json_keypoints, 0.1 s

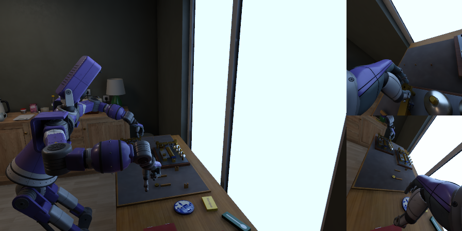R 471 -430 205, 0 0 -100, 54 84 0, 47, tips 15 4 124, 15 89 126, 7 43 74, -10 40 66. L 526 457 98, 3 3 -100, -72 -70 -4, 18, tips 16 -30 124, 24 -62 125, 6 -63 125, -10 -42 57. Base. Camera 341 -1270 748, 26 93 -27, 96 -27 0
{"right": {"points": [470.6, -429.8, 325.4, 452.7, -458.5, 205.4, 489.1, -401.9, 205.4], "thumb": [15.0, 4.0, 124.3], "index": [15.1, 89.3, 125.6], "middle": [6.5, 43.3, 74.1], "ring": [-9.9, 40.2, 65.7]}, "left": {"points": [522.7, 453.6, 217.6, 512.4, 444.3, 96.9, 539.3, 470.5, 98.4], "thumb": [16.3, -30.1, 124.1], "index": [23.8, -62.0, 125.0], "middle": [5.5, -63.3, 125.1], "ring": [-10.0, -41.8, 57.2]}, "base": [0.0, 0.0, 0.000]}

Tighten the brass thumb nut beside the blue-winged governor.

{"right": {"points": [470.4, -430.1, 325.4, 452.6, -458.8, 205.4, 489.0, -402.2, 205.4], "thumb": [14.9, 4.6, 124.2], "index": [15.2, 89.5, 125.6], "middle": [6.6, 43.3, 74.2], "ring": [-9.9, 40.2, 65.8]}, "left": {"points": [522.3, 455.0, 218.6, 515.2, 454.3, 98.3, 536.2, 462.3, 99.1], "thumb": [14.3, -43.1, 120.1], "index": [22.8, -56.4, 123.3], "middle": [5.5, -56.6, 122.2], "ring": [-10.0, -41.8, 56.7]}}
